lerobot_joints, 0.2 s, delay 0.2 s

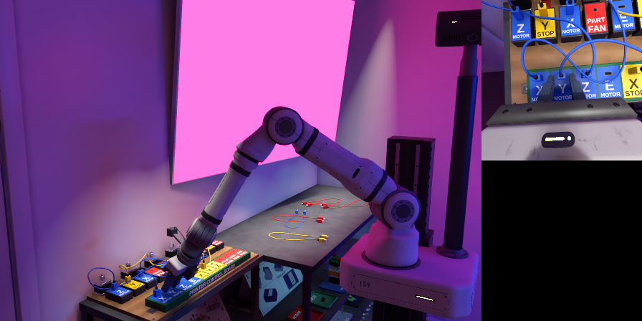R joints 54 49 100 -82 19 114, 383 -566 55, 0 -55 -83, -100 2 -1, 28. Torso joints 557. Base. Camera 1327 251 654, -84 -51 -18, -52 86 0
{"j1.pos": 53.9, "j2.pos": 49.2, "j3.pos": 100.0, "j4.pos": -81.6, "j5.pos": 19.4, "j6.pos": 113.5, "grip.pos": 25, "t1.pos": 556.6, "forward.pos": 0.0, "left.pos": 0.0, "turn_left.pos": 0.0}

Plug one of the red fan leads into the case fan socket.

{"j1.pos": 53.0, "j2.pos": 45.2, "j3.pos": 103.1, "j4.pos": -78.6, "j5.pos": 20.0, "j6.pos": 111.1, "grip.pos": 25, "t1.pos": 556.6, "forward.pos": 0.0, "left.pos": 0.0, "turn_left.pos": 0.0}
